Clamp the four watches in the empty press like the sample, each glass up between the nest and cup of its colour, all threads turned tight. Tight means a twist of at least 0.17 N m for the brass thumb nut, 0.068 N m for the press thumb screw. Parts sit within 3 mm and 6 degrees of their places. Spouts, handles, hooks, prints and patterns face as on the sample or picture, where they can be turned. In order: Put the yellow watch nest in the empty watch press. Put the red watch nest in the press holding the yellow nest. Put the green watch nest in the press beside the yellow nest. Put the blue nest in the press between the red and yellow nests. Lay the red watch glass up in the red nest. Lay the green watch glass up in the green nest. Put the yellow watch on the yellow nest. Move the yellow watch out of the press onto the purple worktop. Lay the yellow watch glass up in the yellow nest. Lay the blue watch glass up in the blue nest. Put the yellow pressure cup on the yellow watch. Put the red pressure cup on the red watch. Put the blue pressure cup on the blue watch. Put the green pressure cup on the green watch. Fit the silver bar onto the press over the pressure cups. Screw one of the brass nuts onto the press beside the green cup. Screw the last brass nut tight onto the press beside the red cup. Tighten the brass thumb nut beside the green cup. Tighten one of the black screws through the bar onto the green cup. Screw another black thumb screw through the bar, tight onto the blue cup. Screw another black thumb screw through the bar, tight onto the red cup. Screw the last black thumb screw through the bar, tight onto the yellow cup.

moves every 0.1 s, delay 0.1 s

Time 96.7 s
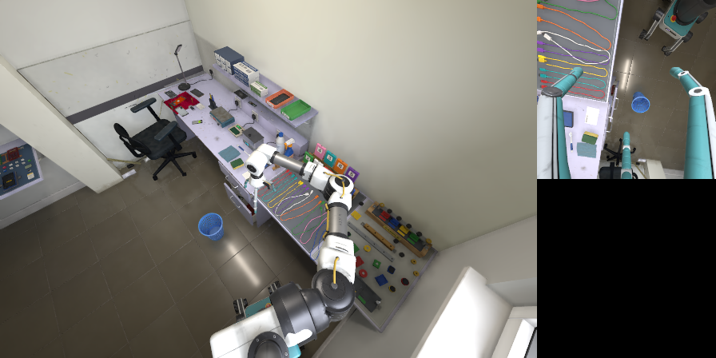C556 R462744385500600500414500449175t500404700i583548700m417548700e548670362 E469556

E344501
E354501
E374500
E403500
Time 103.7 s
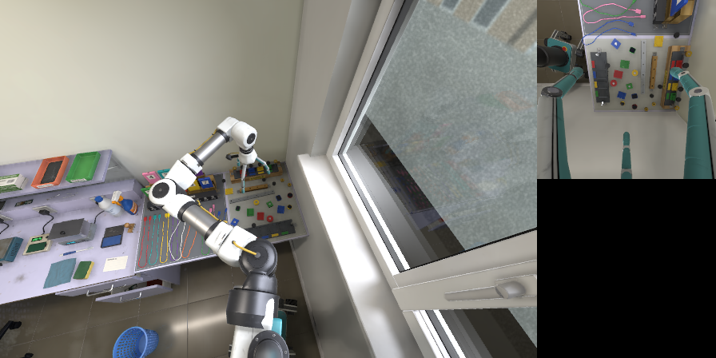C556 R476713399500600501531500595175t500404700i583548700m417548700e413654335 E416556

hold
R501501498t500504500i496498500m504498500
R501504498t500510500i491495500m509495500
Rt500512500i490494500m510494500
Rt500511500i490494500m510494500
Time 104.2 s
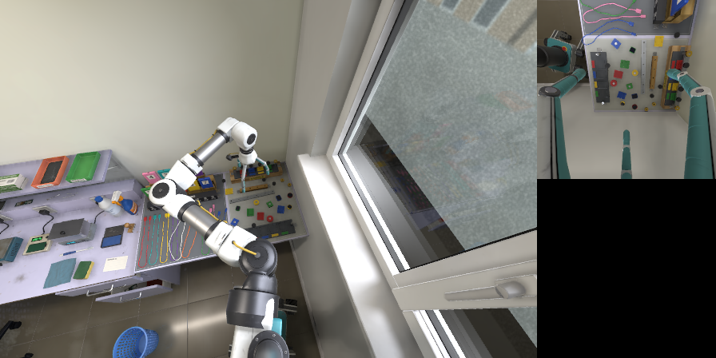C556 R476714399500600501531500595160t500414700i575543700m425543700e413654335 E416556

R501500499t500511500i490494500m510494500
Rt500511500i490495500m510495500
Rt500511500i490495500m510495500
Rt500511500i490494500m510494500
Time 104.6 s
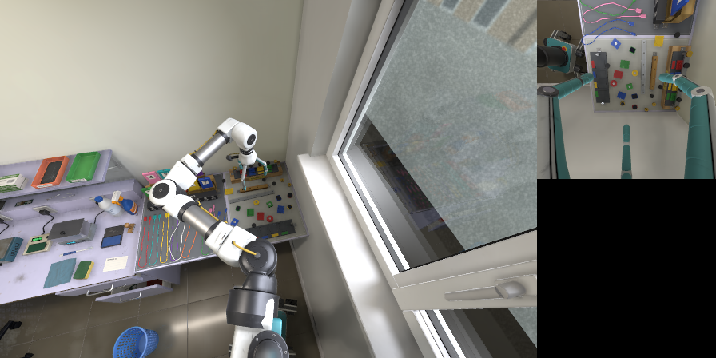C556 R476714399500600501531500595131t500428700i562536700m438536700e413654335 E416556

Rt500511500i491494500m509494500
Rt500511500i491494500m510494500
Rt500511500i490494500m510494500
Rt500511500i490494500m510494500
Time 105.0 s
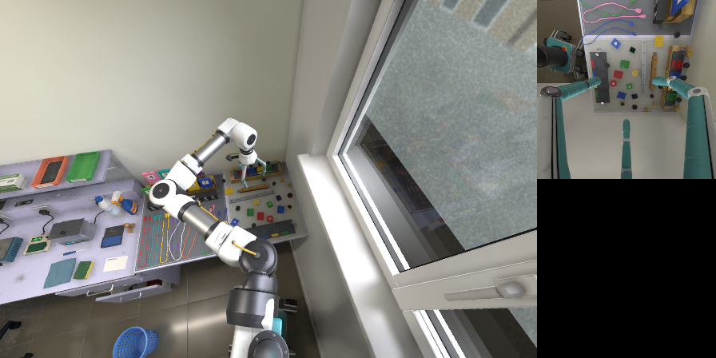C556 R476714399500600501531500595102t500442700i550529700m450529700e413654335 E416556

R501501498t500512500i490494500m510494500
R501504498t500512500i490494500m510494500e502508504
R501509498t500502500i497499500m503499500e502515506
R501515499t500515498i481489497m519489497e503522505
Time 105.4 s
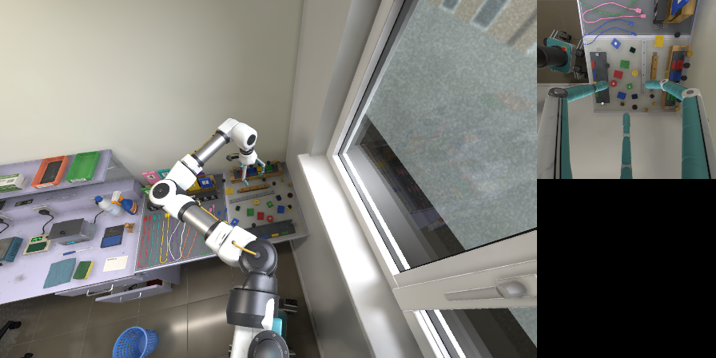C556 R476714399500600501531500595076t500456700i539522700m461522700e413654335 E416556

R501520499t500504500i497498500m503498500e503527505
R501526499t500502500i498499500m502499500e503533505
R501530498t500497501e503537505
R501535499500500500500e502540504
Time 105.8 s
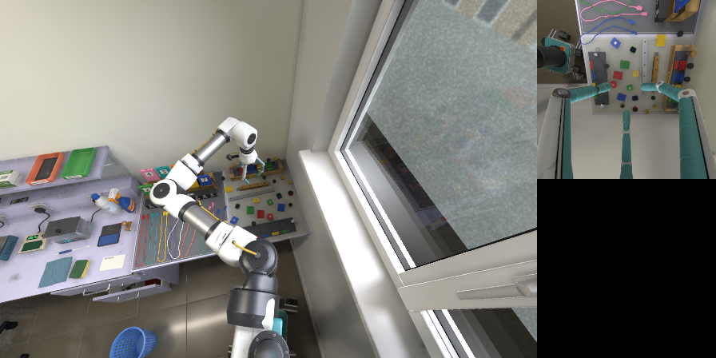C556 R476713399500600500531500595066t500460700i534520699m466519699e413655335 E416556

R501539499e502542504
R501537499e502540504
R501535498e502539504
R501532498e502537504
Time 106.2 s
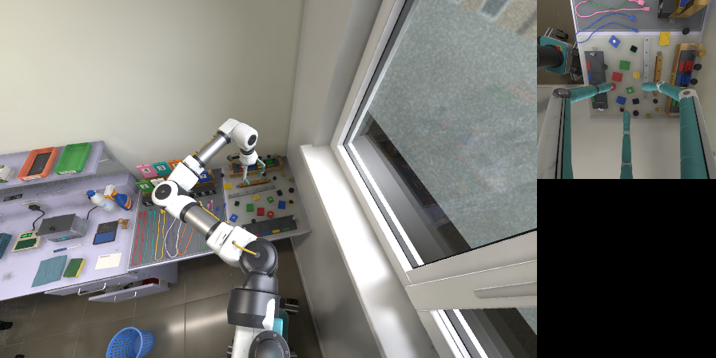C556 R477715399500600500531500595066t500461700i534520699m466520699e414657336 E416556

R501531498e502536504
R501527498e502532504
R501524499e501528504
R501525499e501529504
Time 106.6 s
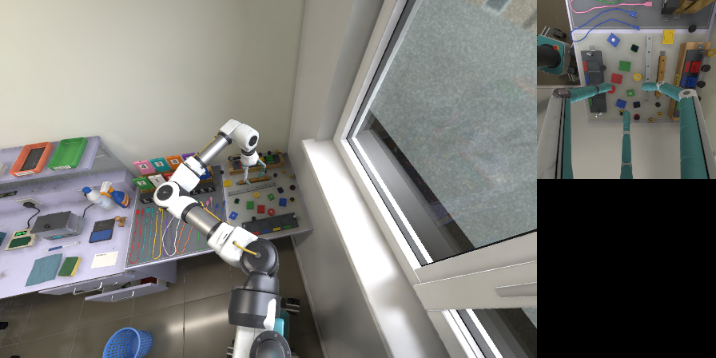C556 R478716398500600500531500595066t500461700i534520699m466520699e415659336 E416556

R501525499e501530505
R501528499e501533505
R501527499e501533505
R501526498e500531505
